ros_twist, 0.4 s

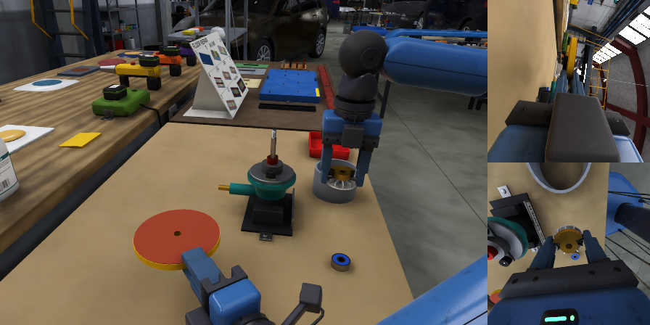R 377 -72 109, 0 0 -100, -97 -24 0, 55. L 523 230 95, 80 -59 0, 0 0 100, 10. Base. Camera 336 523 416, 34 -83 -44, -92 -39 1

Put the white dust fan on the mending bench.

right_twist: {linear: {x: -0.004, y: 0.001, z: -0.095}, angular: {x: 0.00, y: 0.00, z: 0.00}}
right_gripper: {position: 0.045}
left_twist: {linear: {x: 0.000, y: 0.000, z: 0.000}, angular: {x: 0.00, y: 0.00, z: 0.00}}
left_gripper: {position: 0.000}
cmd_vel: {linear: {x: 0.000, y: 0.000}, angular: {z: 0.000}}
